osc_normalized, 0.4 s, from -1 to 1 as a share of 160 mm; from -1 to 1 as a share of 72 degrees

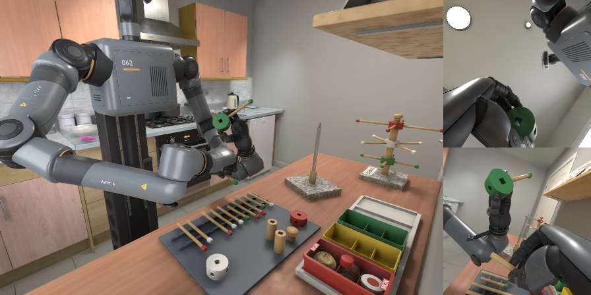R 471 20 202, -23 55 -81, 27 83 49, 3, tips 16 38 123, 24 57 125, 6 57 124, -13 42 57. L 393 106 330, -2 -88 47, 24 -46 -86, 46, tips 18 -13 124, 26 -76 124, 6 -75 124, -14 -43 56. Base. Camera 872 -457 474, -62 72 -30, 76 65 0

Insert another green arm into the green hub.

[0.071, 0.283, 0.410, 0.131, 0.115, -0.022, 1.00, 0.000, 0.000, 0.000, 0.000, 0.000, 0.000, 0.000, 0.000, 0.000, 0.000, 0.000, 0.000, 0.000, 0.000, 0.000, 0.000, 0.000, 0.000, 0.35, -0.002, 0.006, 0.001, 0.000, 0.000, 0.000, 0.000, 0.000, 0.000, 0.000, 0.000, 0.000, 0.000, 0.000, 0.000]
